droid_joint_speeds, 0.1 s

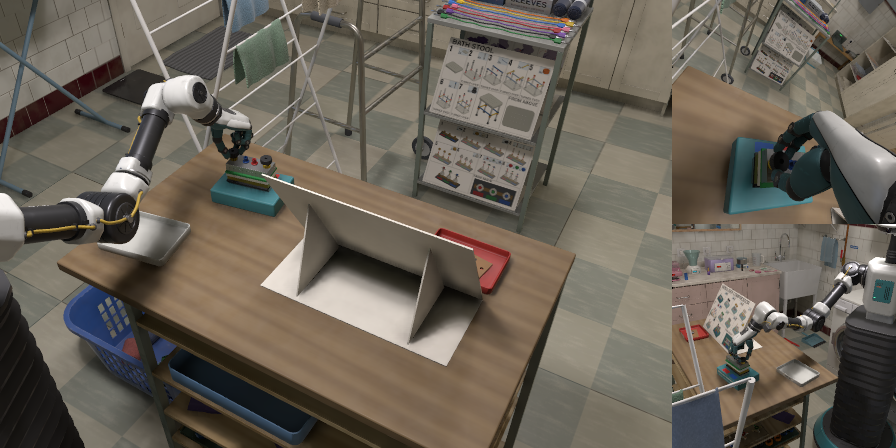R joints 49 15 65 -9 -81 32, 638 -421 127, 0 1 -100, 75 -66 -1, 18, tips 13 30 124, 24 63 125, 6 63 125, -9 40 61, -21 39 56. Torso joints 360. Base. Camera -612 -786 993, 76 7 -65, 9 -100 -1

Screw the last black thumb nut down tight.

[0.49, -0.24, -1.02, -0.85, -0.31, 1.61, 0.97, 0.000, 0.000, 0.000, 0.000, 0.000, 0.000, 0.000, 0.000, 0.000, 0.001, -0.001, -0.017, 0.000, 0.000, 0.000, 0.000, 0.000, 0.000, 0.00]
